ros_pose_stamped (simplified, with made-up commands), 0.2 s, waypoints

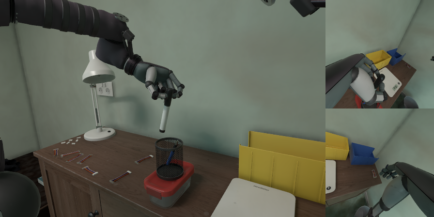R 565 18 1088, 0 0 -100, 100 0 0, 114, tips 15 -24 137, 21 109 141, 4 109 141, -13 110 136, -28 111 118. L 391 400 1093, 22 -71 -67, -94 -35 6, 4, tips 17 -27 122, 17 -54 123, 7 -37 68, -9 -36 59, -23 -35 53. Camera 280 -112 1198, 16 96 -24, 98 -18 -4
right_pose: {position: {x: 0.5646, y: 0.0175, z: 1.0877}, orientation: {x: -0.707, y: -0.707, z: 0.001, w: 0.000}}
right_gripper: {position: 0.1142}
right_thumb: {thumb_x: 0.0151, thumb_y: -0.0244, thumb_z: 0.1374}
right_index: {index_x: 0.0211, index_y: 0.1092, index_z: 0.1406}
right_middle: {middle_x: 0.0039, middle_y: 0.1095, middle_z: 0.1405}
right_ring: {ring_x: -0.0126, ring_y: 0.1100, ring_z: 0.1359}
right_little: {little_x: -0.0281, little_y: 0.1111, little_z: 0.1182}
left_pose: {position: {x: 0.3906, y: 0.3996, z: 1.0927}, orientation: {x: 0.757, y: -0.510, z: 0.318, w: 0.255}}
left_gripper: {position: 0.0037}
left_thumb: {thumb_x: 0.0165, thumb_y: -0.0268, thumb_z: 0.1218}
left_index: {index_x: 0.0167, index_y: -0.0542, index_z: 0.1229}
left_middle: {middle_x: 0.0069, middle_y: -0.0369, middle_z: 0.0679}
left_ring: {ring_x: -0.0089, ring_y: -0.0356, ring_z: 0.0592}
left_little: {little_x: -0.0232, little_y: -0.0348, little_z: 0.0532}

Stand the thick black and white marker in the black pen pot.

right_pose: {position: {x: 0.5649, y: 0.0176, z: 1.0875}, orientation: {x: -0.707, y: -0.707, z: 0.000, w: 0.000}}
left_pose: {position: {x: 0.3806, y: 0.3896, z: 1.0795}, orientation: {x: 0.712, y: -0.535, z: 0.359, w: 0.279}}
left_gripper: {position: 0.0005}
left_thumb: {thumb_x: 0.0165, thumb_y: -0.0305, thumb_z: 0.1197}
left_index: {index_x: 0.0177, index_y: -0.0471, index_z: 0.1197}
left_middle: {middle_x: 0.0069, middle_y: -0.0376, middle_z: 0.0661}
left_ring: {ring_x: -0.0089, ring_y: -0.0358, ring_z: 0.0590}
left_little: {little_x: -0.0232, little_y: -0.0358, little_z: 0.0522}
